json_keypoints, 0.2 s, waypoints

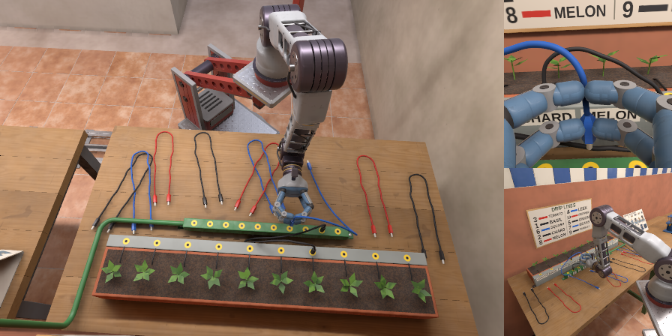R 704 -420 110, 65 -76 1, -76 -65 -2, 0, tips 18 -9 132, 18 5 130, -18 10 132, -18 -11 132. Base. Camera 810 -717 939, -33 36 -87, 72 69 1
{"arm": {"points": [625.9, -328.1, 109.1, 711.1, -413.2, 110.1, 695.9, -426.1, 109.7], "thumb": [18.1, -9.5, 131.7], "index": [18.4, 5.3, 130.0], "middle": [-18.4, 10.5, 131.9], "ring": [-18.4, -10.7, 131.8]}, "base": [0.0, 0.0, 0.000]}

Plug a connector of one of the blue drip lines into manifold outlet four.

{"arm": {"points": [627.3, -328.9, 98.7, 712.6, -413.9, 101.5, 697.3, -426.8, 101.2], "thumb": [18.2, 10.8, 114.4], "index": [18.4, -22.0, 106.6], "middle": [-18.4, -20.4, 106.2], "ring": [-18.4, 20.7, 105.6]}, "base": [0.1, -0.1, 0.000]}
